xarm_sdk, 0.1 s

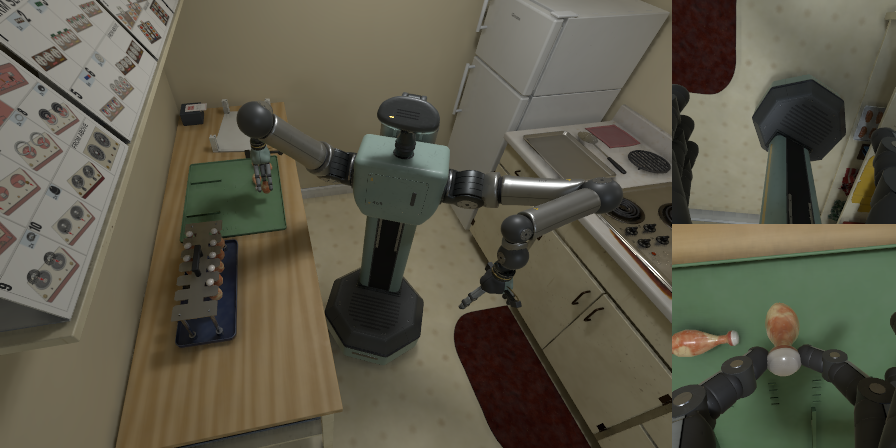R -3 -553 153, 0 1 -100, 90 43 0, 18, tips 0 -19 144, 23 81 144, 0 17 146, -23 84 143. L 355 340 131, 0 1 -100, 48 -88 -1, 126, tips 0 76 145, 23 -74 147, 0 -74 147, -23 -74 147. Base. Camera 1032 17 1106, -66 -16 -74, -25 97 1
right.set_servo_cartesian([-2.8, -553.2, 152.9, -180.0, -0.5, 115.4])
right.set_gripper_position(122)
right.move_thumb(0.0, -19.3, 144.3)
right.move_index(23.0, 80.5, 143.8)
right.move_middle(0.0, 16.6, 145.8)
right.move_ring(-23.0, 84.3, 142.5)
left.set_servo_cartesian([354.9, 340.1, 130.9, -179.6, 0.0, 28.8])
left.set_gripper_position(850)
left.move_thumb(0.0, 75.7, 144.9)
left.move_index(23.0, -74.1, 146.5)
left.move_middle(0.0, -74.1, 146.5)
left.move_ring(-23.0, -74.1, 146.5)
base.move(0.0, 0.0, 0.0)

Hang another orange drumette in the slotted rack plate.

right.set_servo_cartesian([47.9, -538.8, 154.6, -180.4, -0.6, 114.9])
right.set_gripper_position(24)
right.move_thumb(0.0, -12.0, 142.0)
right.move_index(23.0, 78.5, 145.0)
right.move_middle(0.0, 4.9, 141.6)
right.move_ring(-23.0, 82.5, 143.3)
left.set_servo_cartesian([354.7, 340.3, 131.1, -179.7, 0.0, 28.8])
base.move(-0.2, -0.1, 0.0)
